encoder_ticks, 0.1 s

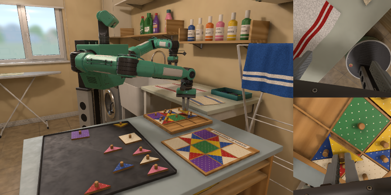R joints 90 12 -100 73 -87 81 135, 664 -8 64, -1 -1 -100, -96 -26 1, 11. L joints -9 105 17 127 106 -87 40, 406 412 221, 0 0 -100, 0 -100 0, 110. Torso joints 640. Base. Camera 1021 -1093 439, -48 84 -26, 87 50 -1
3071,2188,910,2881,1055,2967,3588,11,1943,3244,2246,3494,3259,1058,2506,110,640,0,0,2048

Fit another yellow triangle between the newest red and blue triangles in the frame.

3068,2188,908,2881,1053,2965,3588,0,1942,3244,2246,3494,3259,1058,2506,110,639,0,0,2048
